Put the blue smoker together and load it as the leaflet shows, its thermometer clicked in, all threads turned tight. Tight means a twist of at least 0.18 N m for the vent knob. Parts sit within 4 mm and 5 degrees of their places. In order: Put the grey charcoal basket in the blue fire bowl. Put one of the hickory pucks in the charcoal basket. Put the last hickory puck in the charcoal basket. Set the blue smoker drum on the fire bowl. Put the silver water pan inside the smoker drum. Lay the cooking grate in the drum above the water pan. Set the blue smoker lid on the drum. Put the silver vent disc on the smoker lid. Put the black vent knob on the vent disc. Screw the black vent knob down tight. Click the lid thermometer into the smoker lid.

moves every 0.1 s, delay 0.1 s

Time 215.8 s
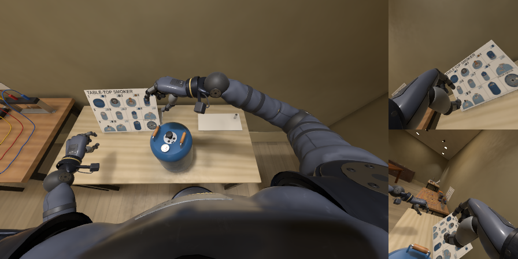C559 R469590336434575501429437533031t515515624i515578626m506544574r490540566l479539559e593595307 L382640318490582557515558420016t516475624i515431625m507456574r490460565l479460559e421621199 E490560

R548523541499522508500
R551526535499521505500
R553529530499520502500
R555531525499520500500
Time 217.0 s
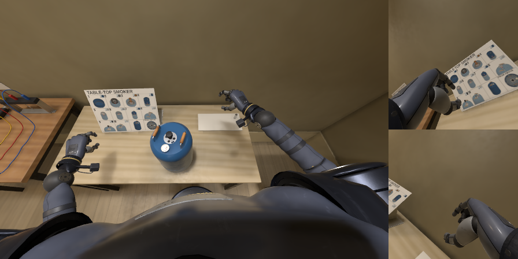C559 R541625364456575550475436573031t515515624i515578626m506544574r490540566l479539559e614606255 L382640318490582557515558420016t516475624i515431625m507456574r490460565l479460559e421621199 E490560

R561525488499514491500
R560523485498514490500
R555519484498512491500
R547516485499510492500
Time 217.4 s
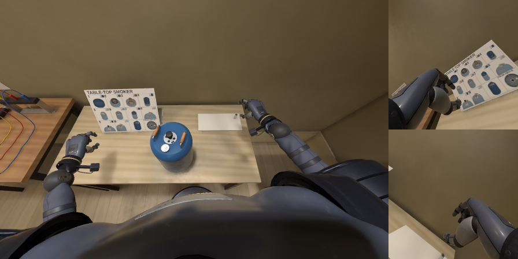C559 R567636359477580556482440578031t515515624i515578626m506544574r490540566l479539559e614605239 L382640318490582557515558420016t516475624i515431625m507456574r490460565l479460559e421621199 E490560

R535512489499508493500
R524509492499506495500
R513504496
hold
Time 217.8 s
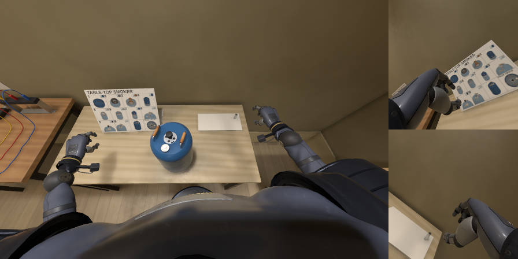C559 R582640355489582557485442580031t515515624i515578626m506544574r490540566l479539559e613604232 L382640318490582557515558420016t516475624i515431625m507456574r490460565l479460559e421621199 E490560

R500500500
hold
hold
hold
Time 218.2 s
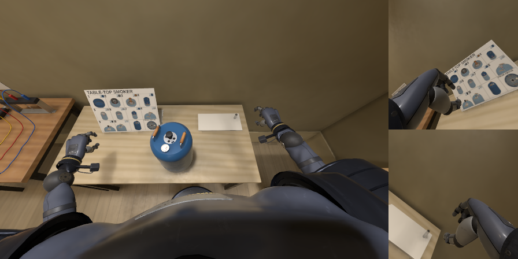C559 R582640355489582556485442580031t515515624i515578626m506544574r490540566l479539559e613604232 L382640318490582557515557420016t516475624i515431625m507456574r490460565l479460559e421621199 E490560

hold
hold
hold
hold
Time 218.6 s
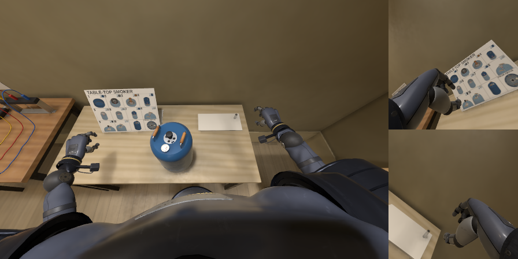C559 R582640355489582556485442580031t515515624i515578626m506544574r490540566l479539559e613604232 L382640318490582557515558420016t516475624i515431625m507456574r490460565l479460559e421621199 E490560

done
